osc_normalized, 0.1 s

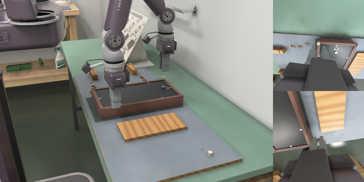R 277 -205 94, 0 -1 -100, 0 -100 1, 12. L 554 12 112, 0 0 -100, -12 -99 0, 22. Base. Camera 83 -977 524, 30 85 -44, 94 -33 0

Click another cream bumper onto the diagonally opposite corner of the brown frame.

[-0.050, 0.079, 0.021, 0.000, 0.000, 0.000, 1.00, 0.000, 0.003, 0.000, 0.000, 0.000, 0.000, 0.54, 0.000, 0.000, 0.000]
